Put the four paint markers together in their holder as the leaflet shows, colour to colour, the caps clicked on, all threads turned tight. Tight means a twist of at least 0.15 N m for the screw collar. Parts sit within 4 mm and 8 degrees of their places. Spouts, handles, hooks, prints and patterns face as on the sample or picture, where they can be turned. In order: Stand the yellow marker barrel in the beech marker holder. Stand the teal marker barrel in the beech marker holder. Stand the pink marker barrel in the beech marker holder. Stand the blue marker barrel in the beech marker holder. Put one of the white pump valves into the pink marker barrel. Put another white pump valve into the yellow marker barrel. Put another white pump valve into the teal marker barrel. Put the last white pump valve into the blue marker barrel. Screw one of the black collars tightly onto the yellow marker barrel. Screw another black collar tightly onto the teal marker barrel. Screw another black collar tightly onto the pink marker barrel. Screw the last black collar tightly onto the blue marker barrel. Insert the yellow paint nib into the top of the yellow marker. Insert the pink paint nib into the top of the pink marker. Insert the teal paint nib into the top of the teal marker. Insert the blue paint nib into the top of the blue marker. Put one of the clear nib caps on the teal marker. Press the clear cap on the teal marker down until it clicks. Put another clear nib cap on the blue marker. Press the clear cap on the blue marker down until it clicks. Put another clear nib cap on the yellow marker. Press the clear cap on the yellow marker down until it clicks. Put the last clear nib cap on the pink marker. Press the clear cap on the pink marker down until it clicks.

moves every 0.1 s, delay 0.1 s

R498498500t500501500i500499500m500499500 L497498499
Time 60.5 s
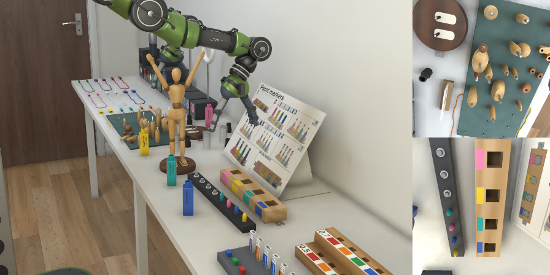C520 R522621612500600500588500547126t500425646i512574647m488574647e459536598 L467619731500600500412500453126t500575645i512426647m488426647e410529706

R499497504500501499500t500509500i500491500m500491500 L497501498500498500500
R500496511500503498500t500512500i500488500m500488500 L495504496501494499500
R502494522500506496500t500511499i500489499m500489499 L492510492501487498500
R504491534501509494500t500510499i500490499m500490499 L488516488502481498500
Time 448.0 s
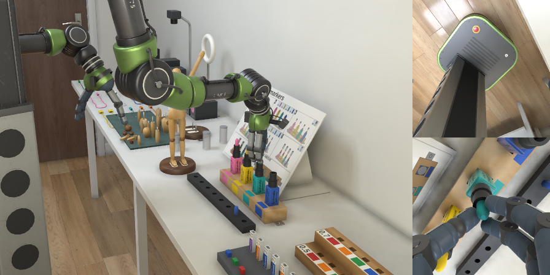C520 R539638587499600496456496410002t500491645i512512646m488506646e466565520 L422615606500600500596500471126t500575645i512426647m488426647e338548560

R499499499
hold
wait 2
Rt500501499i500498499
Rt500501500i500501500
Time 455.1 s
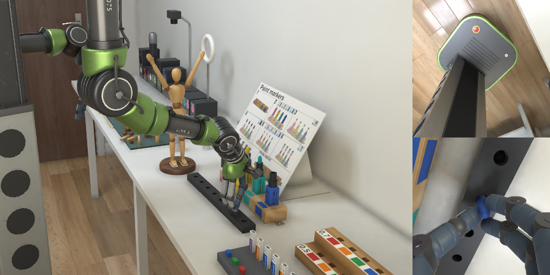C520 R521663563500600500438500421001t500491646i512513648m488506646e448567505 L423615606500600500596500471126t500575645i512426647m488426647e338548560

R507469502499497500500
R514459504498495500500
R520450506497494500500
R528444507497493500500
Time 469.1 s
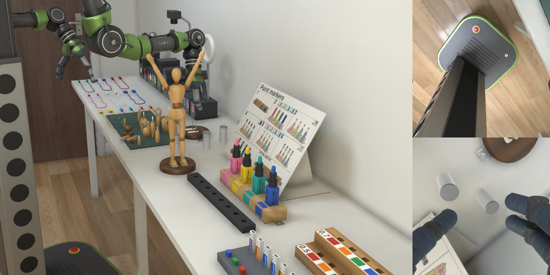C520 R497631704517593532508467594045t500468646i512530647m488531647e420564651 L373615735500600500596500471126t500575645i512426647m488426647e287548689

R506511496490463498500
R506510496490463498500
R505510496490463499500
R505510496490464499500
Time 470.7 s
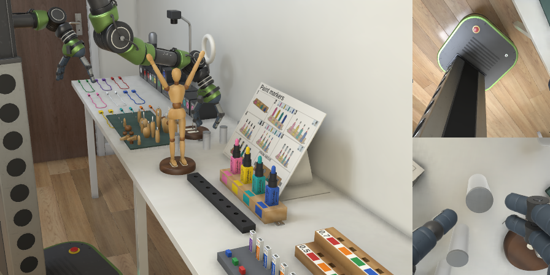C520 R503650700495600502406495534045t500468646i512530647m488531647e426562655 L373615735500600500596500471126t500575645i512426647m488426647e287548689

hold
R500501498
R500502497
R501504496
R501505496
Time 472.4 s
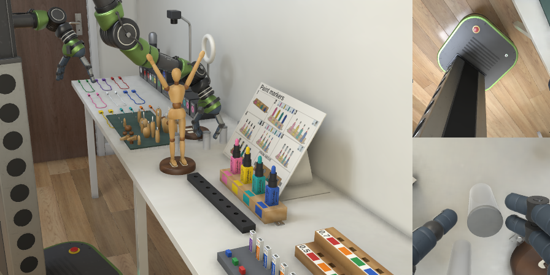C520 R503660699495600502406495535045t500468646i512530647m488531647e431559659 L373615735500600500596500471126t500575645i512426647m488426647e287548689

R499500499
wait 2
Rt500509500i500492500m500491500
Rt500512500i500488500m500488500
Rt500512500i500488500m500488500
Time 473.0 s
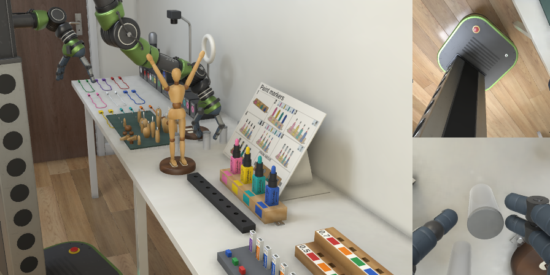C520 R503661699495600502406495535042t500470646i512529647m488529647e431559659 L373615735500600500596500471126t500575645i512426647m488426647e287548689

Rt500503499i500498499m500497499
Rt500506498i500496499m500496499
Rt500509497i500494498m500494498
hold
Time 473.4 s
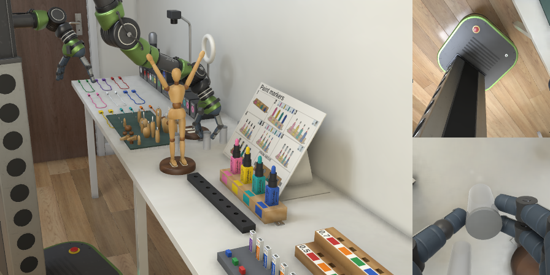C520 R503661699495600502406495535025t500479645i512521646m488521647e431559659 L373615735500600500596500471126t500575645i512426647m488426647e287548689

Ri500494498m500493498
hold
hold
R501491499499500500500m500493498
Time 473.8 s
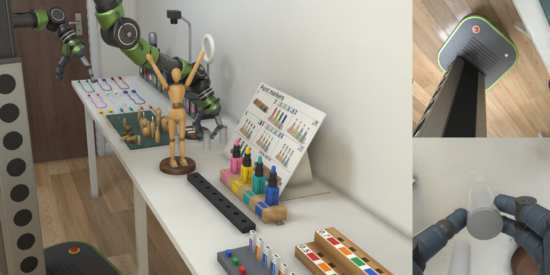C520 R503661699495600502406495535022t500481645i512520646m488520646e431559659 L373615735500600500596500471126t500575645i512426647m488426647e287548689

R503483497498502501500
R510471492496504502500
R517463486494507503500
R526456479492510505500
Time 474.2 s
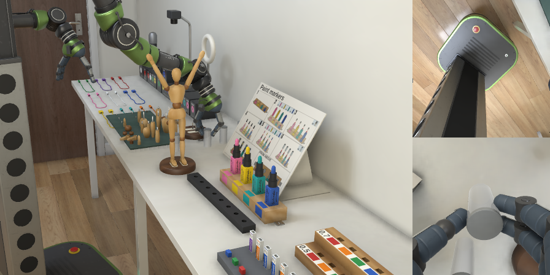C520 R504657698494600500407495536022t500480645i512520646m488520646e430560658 L373615735500600500596500471126t500575645i512426647m488426647e287548689

R533453472491511506500
R538453467491512507500
R541454463491512508500
R542456460492511508500
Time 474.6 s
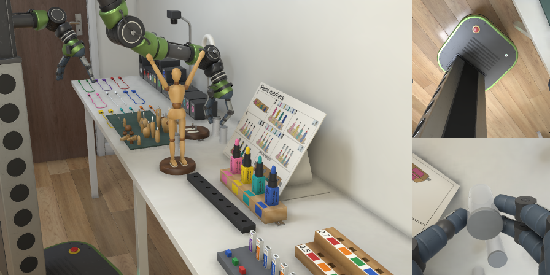C520 R513643691488599492412493547022t500480645i512520646m488520646e436557659 L373615735500600500596500471126t500575645i512426647m488426647e287548689

R542458457493510508500
R541461454494510507500
R541464452495509507500
R539467448497509506500
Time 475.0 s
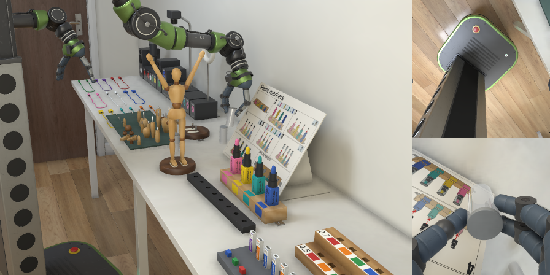C520 R527629677478597487419489558022t500480645i512520646m488520646e450550659 L373615735500600500596500471126t500575645i512426647m488426647e287548689

R536470444499508505500
R531474440502507503500
R526478436504506501500
R520481433505505499500
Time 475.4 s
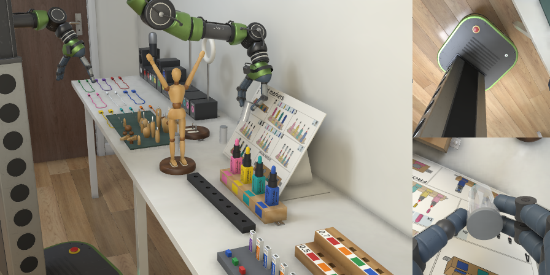C520 R539619660470595488426485566022t500480645i512520646m488520646e462542654 L373615735500600500596500471126t500575645i512426647m488426647e287548689

R515484431505504497500
R509487429505503495500
R505489428504502494500
R502491428504502493500
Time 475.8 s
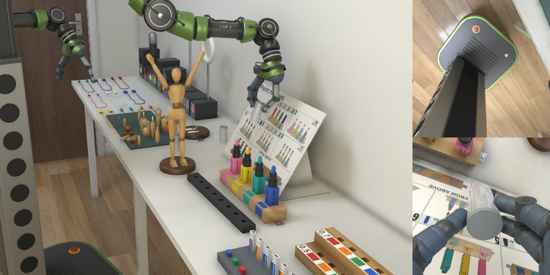C520 R546614635473596496429483569022t500480645i512520646m488520646e463544640 L373615735500600500596500471126t500575645i512426647m488426647e287548689

R499492428504502493500
R496493428504502493500
R493494428503501492500
R490497429503501491500
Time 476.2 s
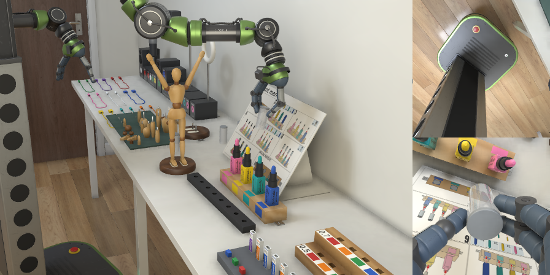C520 R546612615479598500430485569022t500480645i512520646m488520646e459547632 L373615735500600500596500471126t500575645i512426647m488426647e287548689

R487501431503501490500
R487507439502501490500
R488513450501500490500
R491518468
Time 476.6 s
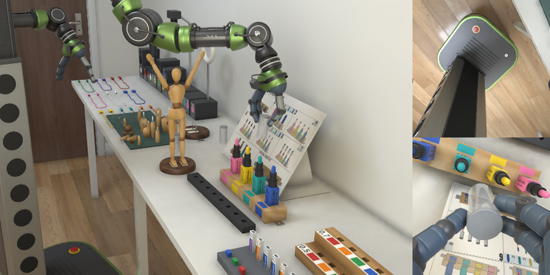C520 R542613590490599504429490570022t500480645i512520646m488520646e451551622 L373615735500600500596500471126t500575645i512426647m488426647e287548689

R494519483500500496500
R497514494
hold
hold
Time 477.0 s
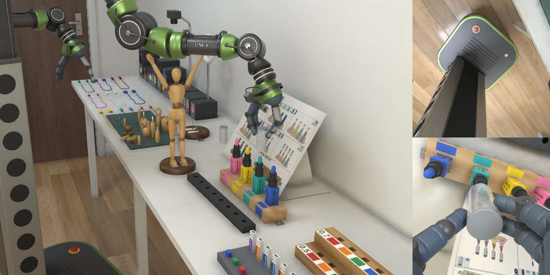C520 R541618584495600504429493570022t500480645i512520646m488520646e449552620 L373615735500600500596500471126t500575645i512426647m488426647e287548689

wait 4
R498498501
hold
hold
hold
R499500502
R498501503
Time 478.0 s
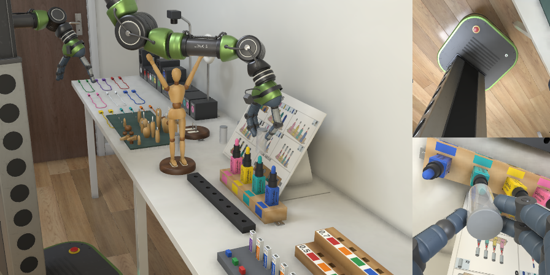C520 R541619584495600504429493570022t500480645i512520646m488520646e449552620 L373615735500600500596500471126t500575645i512426647m488426647e287548689

R498503504501500499500
R498504503
R498506502
R498507501
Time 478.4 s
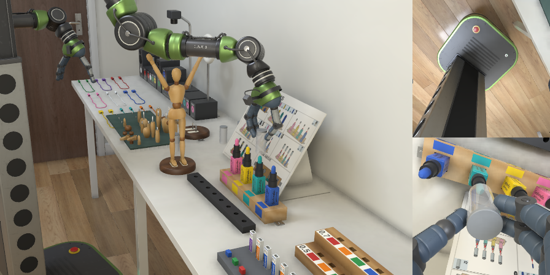C520 R541620585495600505429493570022t500480645i512520646m488520646e449553621 L373615735500600500596500471126t500575645i512426647m488426647e287548689

R498509501
R499511501
R499514501
R499516500
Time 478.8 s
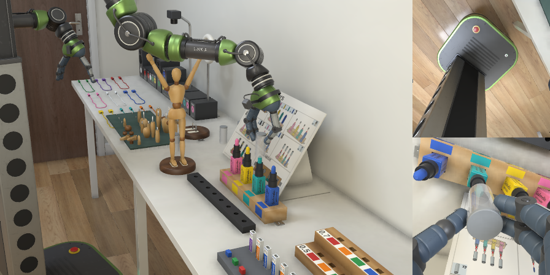C520 R540623585496600505429493570022t500480645i512520646m488520646e449553621 L373615735500600500596500471126t500575645i512426647m488426647e287548689

R498519500
R499521500
R499521500
R499520500
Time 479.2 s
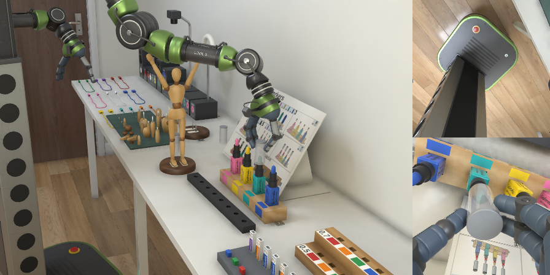C520 R541629585496600505429493570022t500480645i512520646m488520646e450552620 L373615735500600500596500471126t500575645i512426647m488426647e287548689

R499517500
R499515501
R497514501
R499508500
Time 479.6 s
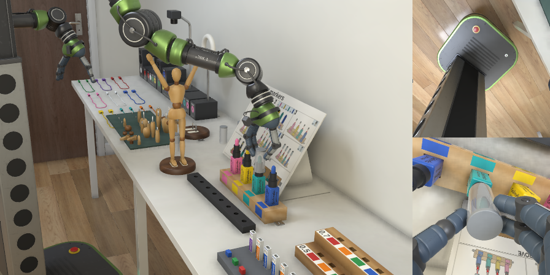C520 R541636585496600505429493570022t500481645i512520646m488520646e453550619 L373615735500600500596500471126t500575645i512426647m488426647e287548689

R499504500
hold
hold
hold
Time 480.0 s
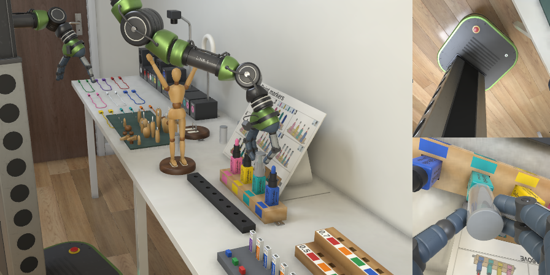C520 R541637585496600505429493570022t500481645i512520646m488520646e454549619 L373615735500600500596500471126t500575645i512426647m488426647e287548689

hold
Rt500503499i500497500m500496499
Rt500499500i500499500m500499500
Rt500499500i500501500m500502500
Rt500498500i500503500m500503500
Rt500497500i500504500m500504500
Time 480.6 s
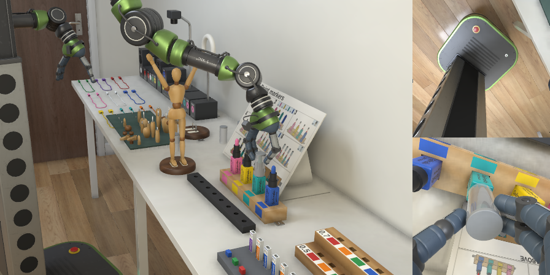C520 R541637585496600505429493570025t500479645i512521646m488521647e454549619 L373615735500600500596500471126t500575645i512426647m488426647e287548689

Rt500493500i500507500m500506500
Ri500505500
hold
Rt500498500
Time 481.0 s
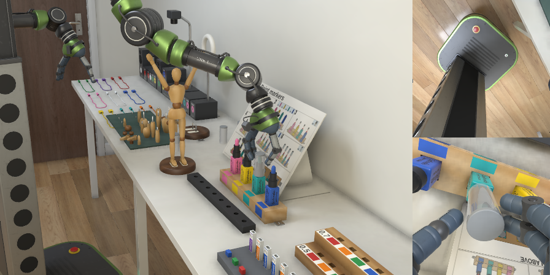C520 R541638585496600505429493570036t500473645i512527646m488526647e454549619 L373615735499600500596500471126t500575645i512426647m488426647e287548689

hold
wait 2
R499493500
R499486500
R499480501
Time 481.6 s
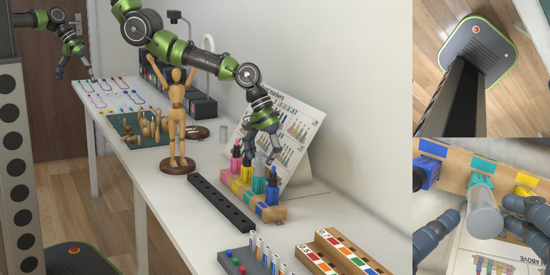C520 R541636585496600505429493570039t500471645i512528646m488528647e453550619 L373615735499600500596500471126t500575645i512426647m488426647e287548689

R498477501
R496477503
R493479504499500500500
R489485508
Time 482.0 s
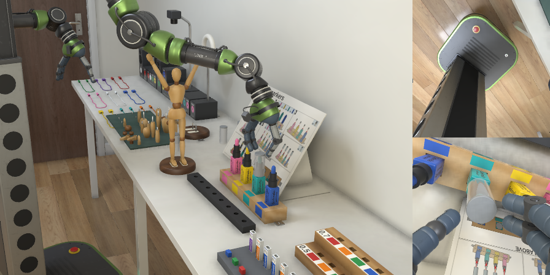C520 R540630586496600505429493570039t500471645i512528646m488528647e451552620 L373615735499600500596500471126t500575645i512426647m488426647e287548689

R485492512
R485497512
R487501511
R491504507
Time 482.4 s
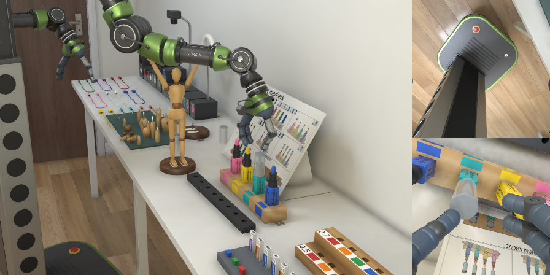C520 R536628589496600504429494570039t500471645i512528646m488528647e444556623 L373615735500600500596500471126t500575645i512426647m488426647e287548689

R494507504
R497510502
R498513501
R499513501
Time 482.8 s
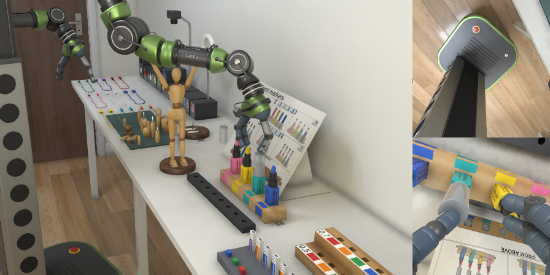C520 R535630590496600504429494570039t500472645i512528646m488528647e443556624 L373615735500600500596500471126t500575645i512426647m488426647e287548689

R498515501
R497518502
R497522502t500496502
R497524502t500495503
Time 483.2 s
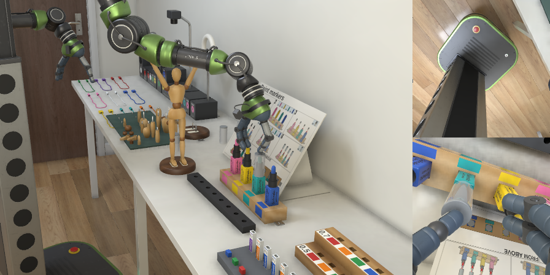C520 R535631590498600502429497570035t500475643i512528646m488528647e444556624 L372615735500600500596500471126t500575645i512426647m488426647e287548689

R496527502t500493504
R495528503t500491504
R494526504503499504500t500489505
R495521504t500488505
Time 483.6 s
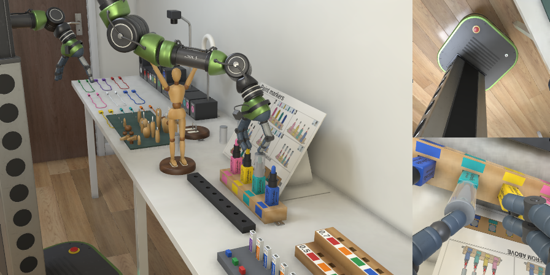C520 R536631589500600501429499570033t500477643i512528646m488528647e444556624 L371615735500600500596500471126t500575645i512426647m488426647e287548689

R495514504t500486505
R495507504t500486505
R496501503t500486505
R497496502t500487504
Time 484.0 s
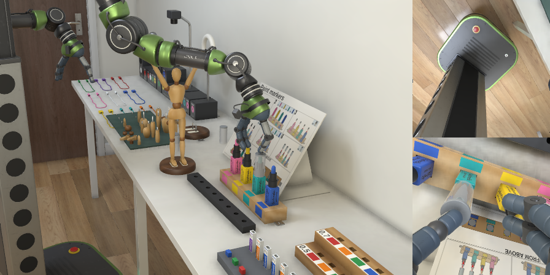C520 R535631590499600501428498569039t500472645i512528646m488528647e443556624 L372615735500600500596500471126t500575645i512426647m488426647e287548689

R497492501t500490503
R498493500
Rt500498500
Rt500506498
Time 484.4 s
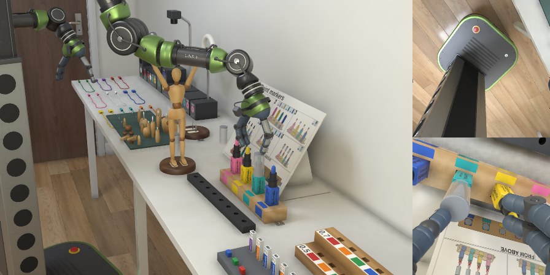C520 R535629590496600504428495569049t500461649i512528646m488528647e442557624 L373615735499600500596501471126t500575645i512426647m488426647e287548689

Rt500509497
hold
hold
R501493504500501501500t500499499i500503500m500503500
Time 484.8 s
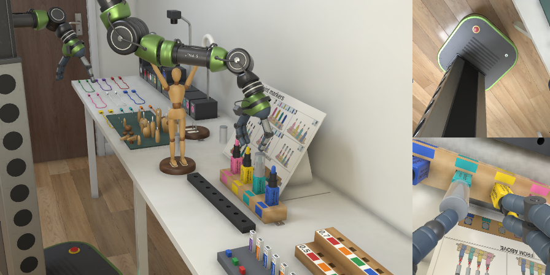C520 R535628590496600504428494569041t500469646i512528646m488528647e443557624 L373615735500600500596500471126t500575645i512426647m488426647e287548689

R504486510501502503500
R509479523501503506500
R513475535501504509500
R517473549501505511500
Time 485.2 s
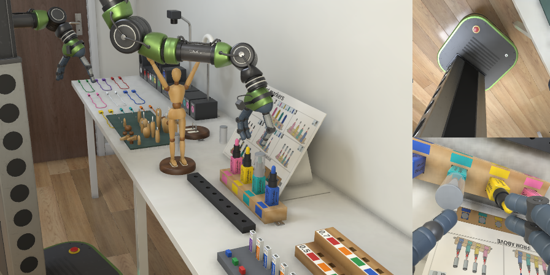C520 R537623596491599505430490571045t500468645i512530646m488530647e447555625 L373615734500600500596500471126t500575645i512426647m488426647e287548689

R517474559501506512500
R515475567500506510500
R512477570499506508500
R507478572497505505500
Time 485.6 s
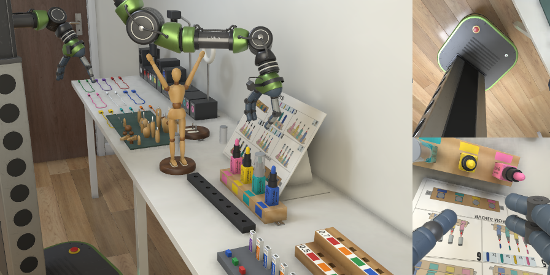C520 R542616613481598506436482575045t500468645i512530646m488530647e455550630 L373615735499600500596501471126t500575645i512426647m488426647e287548689

R502478572497504504500
R498479572497503502500
R494480572497503500500
R491481573498503499500
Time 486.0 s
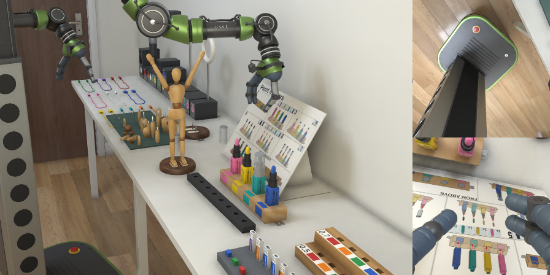C520 R544610636477597504440483578045t500468645i512531646m488530647e460547639 L373615735499600500596501471126t500575645i512426647m488426647e287548689

R488481572498503497500
R484482572498502496500
R481483571498502495500
R478484571499502495500
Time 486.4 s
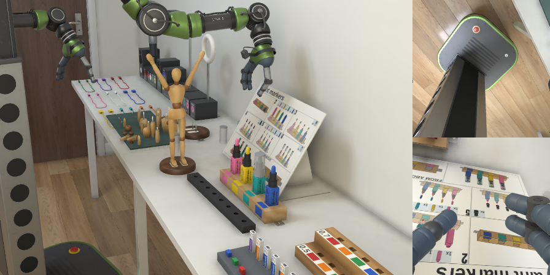C520 R540604659480598502442487580045t500468645i512531646m488530647e458547649 L373615735499600500596501471126t500575645i512426647m488426647e287548689

R476484570499502495500
R474484569500501494500
R474484568500501494500
R473485568501501494500
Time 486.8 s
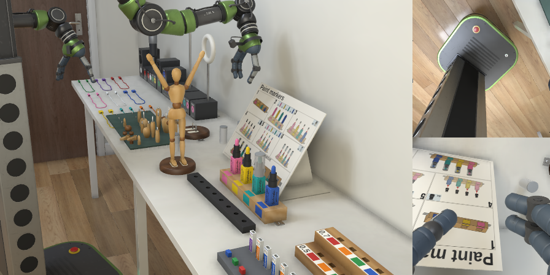C520 R533599682487599501443492582045t500468645i512531646m488530647e453548659 L373615735499600500596500471126t500575645i512426647m488426647e287548689

R473485567501501494500
R474486561501501494500
R477487553
R482490541501500497500
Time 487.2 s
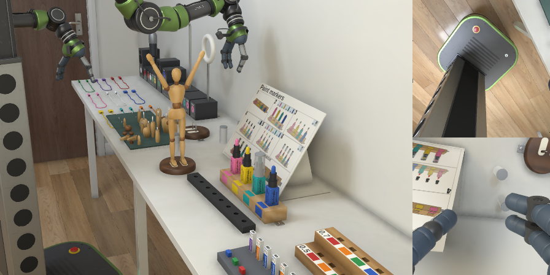C520 R525595703494600501443495582045t500468645i512531646m488530647e449548667 L373615735500600500596500471126t500575645i512426647m488426647e287548689

R487493529500500498500
R491496517500500498500
hold
hold
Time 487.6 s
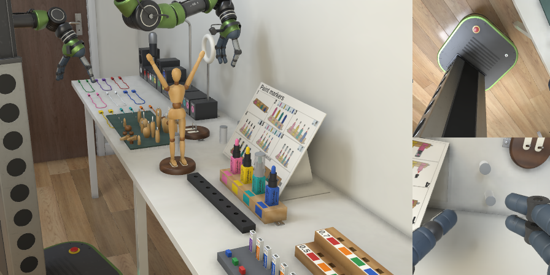C520 R522593713496600501443497582045t500468645i512531646m488530647e447547673 L373615735500600500596500471126t500575645i512426647m488426647e287548689

hold
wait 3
R500500498
hold
hold
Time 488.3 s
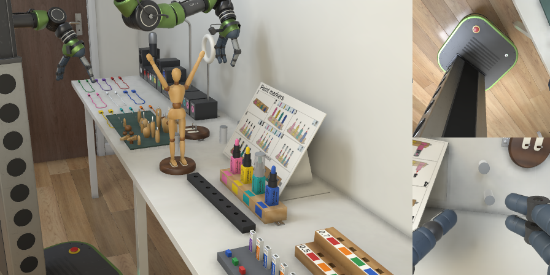C520 R521593713497600501443497582045t500468645i512531646m488530647e447547673 L373615735500600500596500471126t500575645i512426647m488426647e287548689

hold
hold
R499500499 L499501499
R499504499e501504500 L499505499e501505500
R499510499e501510500 L499510499e501511500
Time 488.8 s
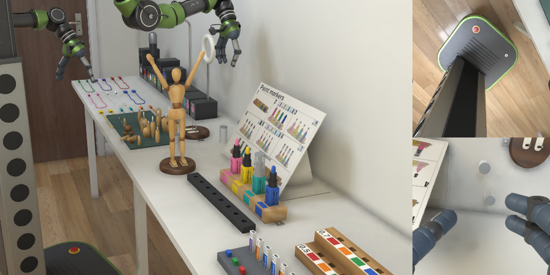C520 R522593713497600501443497582045t500468645i512531646m488530647e447547673 L373615735500600500596500471126t500575645i512426647m488426647e287548689

R499517500e501518500 L499517500e501519500
R499523500e501523500 L499523500e501525500
R499529500e500527500 L500530500e501528501
R499533499e500528500 L500534499e501529501
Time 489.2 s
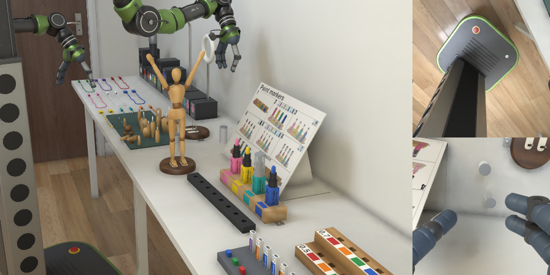C520 R522599713497600501443497582045t500468645i512531646m488530647e447551673 L373621735500600500596500471126t500575645i512426647m488426647e287553689

R499532499e500528500 L499532499e501529501
R499529499e500528500 L499530499e500528500
R499527499e501527500 L499528499e501528500
R499526499e501527500 L499526499e500528500
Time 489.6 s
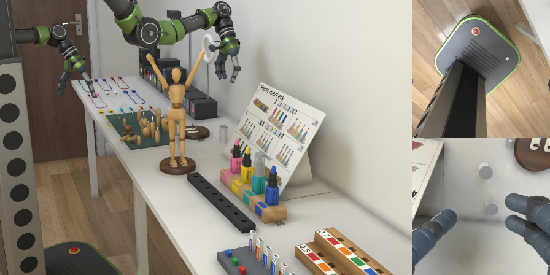C520 R522609713497600501443497582045t500468645i512531646m488530647e447560673 L373631735500600500596500471126t500575645i512426647m488426647e287562689

R499527499e501527500 L499527499e501528500
R499526500e501527500 L499526500e501528500
R499527500e501527500 L499527500e501528500
R499527500e501527500 L499528500e501528500
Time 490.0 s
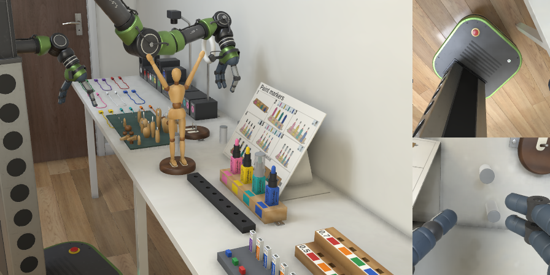C520 R521618713497600501443497582045t500468645i512531646m488530647e447569673 L373640735500600500596500471126t500575645i512426647m488426647e287571689

R499526499e501527500 L499527499e500528501
R499526499e501527500 L499527499e500528501
R499526499e501527500 L500526499e500528501
R499527499e501527500 L500526500e501528501
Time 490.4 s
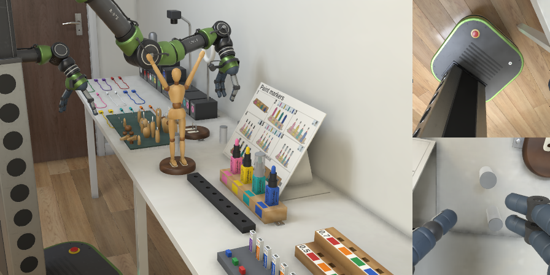C520 R521627713497600501443497582045t500468645i512531646m488530647e446578673 L373649735500600500596500471126t500575645i512426647m488426647e287580689

R499526499e501527500 L500526500e501528500
R500527500e501527500 L499527500e501528500
R500527500e501527500 L499528499e500528500
R500527500e501527500 L499527499e500528500
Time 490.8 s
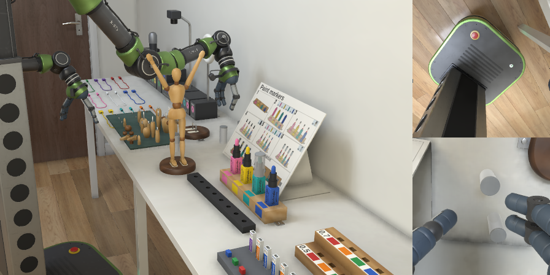C520 R521636713497600501443497582045t500468645i512531646m488530647e446587673 L373658735500600500596500471126t500575645i512426647m488426647e287589689

R499525499e501527500 L499526499e500528500
R499521499e501527500 L499522500e500528500
R499515499e501522500 L499516500e500523500
R499509499e501514501 L499509500e500515500
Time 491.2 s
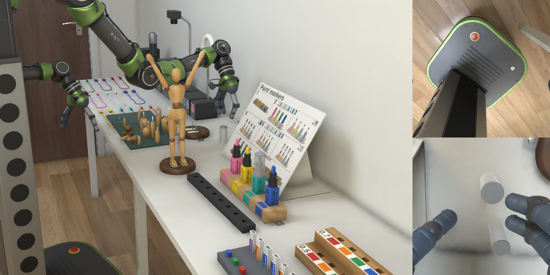C520 R521644713497600501443497582045t500468645i512531646m488530647e447596673 L373666735500600500596500471126t500575645i512426647m488426647e287597689

hold
hold
R499500500
L500501499
hold
